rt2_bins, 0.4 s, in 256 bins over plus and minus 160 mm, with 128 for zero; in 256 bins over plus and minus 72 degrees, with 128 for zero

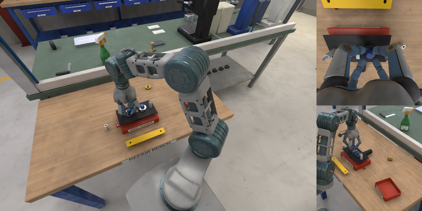R 487 37 114, 0 0 -100, 77 64 0, 35, tips 0 -27 157, 27 0 158, 0 27 157, -27 0 157. Base. Camera 8 126 687, 56 -31 -76, -48 -88 0

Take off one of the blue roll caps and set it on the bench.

0 128 128 124 128 128 128 201 128 130 128 126 128 128 128 126 128 130 128 128 128 128 128
